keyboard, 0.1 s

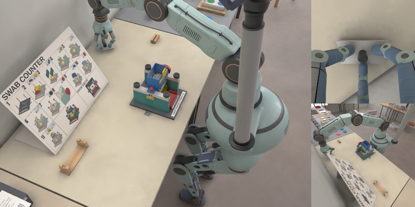R -237 987 1208, -1 100 0, -98 -1 22, 33, tips 0 -24 146, 21 12 146, -21 12 147. Base. Camera 1013, 2 77 64, 100 -2 0

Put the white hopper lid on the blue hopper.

> x9
